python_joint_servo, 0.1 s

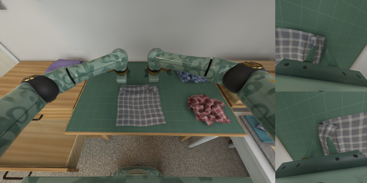R joints 88 18 -92 76 94 -88 -2, 600 -80 862, 25 0 -97, -97 0 -25, 35. L joints 79 18 -79 77 88 -99 -2, 598 82 860, 25 0 -97, 97 -1 25, 34. Torso joints 293. Base. Head 0 52. Camera 159 0 1322, 62 0 -78, 0 -100 0
right.servo_j([1.531, 0.310, -1.614, 1.323, 1.640, -1.543, -0.042])
right.gripper.move(0.035)
left.servo_j([1.374, 0.307, -1.372, 1.336, 1.536, -1.725, -0.044])
left.gripper.move(0.034)
torso.move(0.293)
base.move(0.000, 0.000, 0.000)
head.move(0.002, 0.901)

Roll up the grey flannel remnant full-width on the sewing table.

right.servo_j([1.512, 0.195, -1.575, 1.034, 1.812, -1.616, -0.222])
right.gripper.move(0.034)
left.servo_j([1.391, 0.191, -1.340, 1.048, 1.670, -1.767, -0.204])
left.gripper.move(0.033)
head.move(0.002, 0.902)
